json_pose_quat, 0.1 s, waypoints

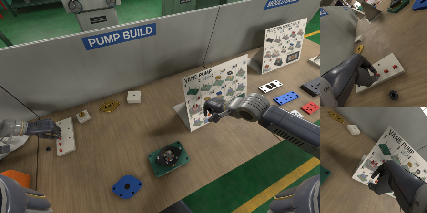R 462 -220 152, 0 0 -100, 92 39 0, 5, tips 15 32 124, 16 62 126, 6 43 74, -10 41 66, -21 39 60. L 416 514 41, 5 -8 -100, -49 87 -10, 0, tips 15 -37 124, 17 -53 126, 6 -44 68, -9 -40 60, -21 -40 54. Base. Head 0 53. Camera 108 1 706, 60 0 -80, 0 -100 0
{"right": {"position": [0.462, -0.220, 0.152], "rotation": [0.001, -0.554, -0.833, 0.000], "gripper": 0.005, "thumb": [0.015, 0.032, 0.124], "index": [0.016, 0.062, 0.126], "middle": [0.006, 0.043, 0.074], "ring": [-0.010, 0.041, 0.066], "little": [-0.021, 0.039, 0.060]}, "left": {"position": [0.416, 0.514, 0.041], "rotation": [0.011, -0.253, 0.966, -0.046], "gripper": 0.000, "thumb": [0.015, -0.037, 0.124], "index": [0.017, -0.053, 0.126], "middle": [0.006, -0.044, 0.068], "ring": [-0.009, -0.040, 0.060], "little": [-0.021, -0.040, 0.054]}, "base": [0.000, 0.000, 0.000], "head": [-0.001, 0.926]}

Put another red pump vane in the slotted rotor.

{"right": {"position": [0.462, -0.221, 0.152], "rotation": [-0.002, -0.554, -0.833, 0.001], "gripper": 0.006, "thumb": [0.014, 0.032, 0.124], "middle": [0.006, 0.044, 0.074], "little": [-0.020, 0.039, 0.059]}, "left": {"position": [0.415, 0.513, 0.055], "rotation": [0.013, -0.249, 0.967, -0.046], "thumb": [0.016, -0.046, 0.121], "index": [0.018, -0.043, 0.122], "middle": [0.006, -0.044, 0.064], "ring": [-0.009, -0.041, 0.057], "little": [-0.021, -0.040, 0.052]}, "head": [0.006, 0.924]}
